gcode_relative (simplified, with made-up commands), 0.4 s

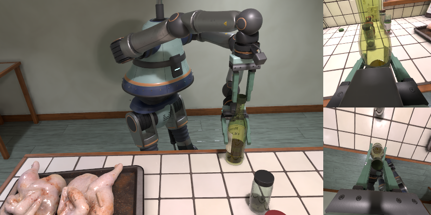R 591 -181 1168, 1 1 -100, -65 -76 -1, 31. L 602 -194 1013, 60 -70 -38, -76 -65 0, 63. Camera 938 -822 1539, -65 58 -49, 69 73 -6

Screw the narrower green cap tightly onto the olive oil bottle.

T1 G91 G1 X0.2 Y0.2 Z-4.5 A0.1 B-0.1 C-11.8 S0.0
T2 G91 G1 X0.0 Y0.0 Z0.0 A0.0 B0.0 C0.0 S52.9
